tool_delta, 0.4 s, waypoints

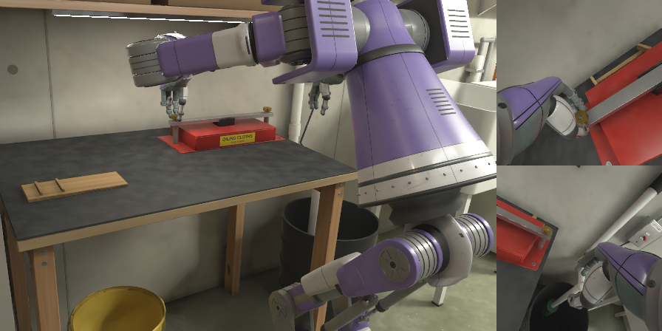R 253 318 1482, -2 100 8, -32 -8 94, 46, tips 15 16 124, 24 77 125, 6 77 125, -10 40 66. L -198 342 1363, 0 100 0, 55 0 -83, 24, tips 15 -24 124, 24 -62 126, 6 -65 125, -10 -40 66. Base. Camera 433, 2 34 94, 100 -7 0

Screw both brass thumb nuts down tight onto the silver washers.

R500500500500500500501t500500500m500501500r500500500 L500500500500500507481t502479494i499509497m499509496r500500495 B500500500
